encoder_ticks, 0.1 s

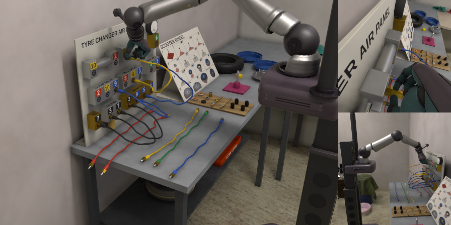R joints 10 64 56 67 95 -84 -24, 706 84 1107, 42 11 -90, -11 -98 -17, 2, tips 17 34 107, 19 56 109, 7 45 62, -10 43 56, -22 41 51. Torso joints 845. Base. Camera -173 1310 1616, 44 -78 -45, -87 -50 1
2164,2781,2689,2812,3127,1093,1778,2,17,34,107,19,56,109,7,45,62,-10,43,56,-22,41,51,845,0,0,2048

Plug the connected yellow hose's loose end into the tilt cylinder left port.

2165,2781,2689,2814,3128,1093,1780,7,17,29,108,18,60,109,7,44,63,-10,44,56,-21,41,51,845,0,0,2048
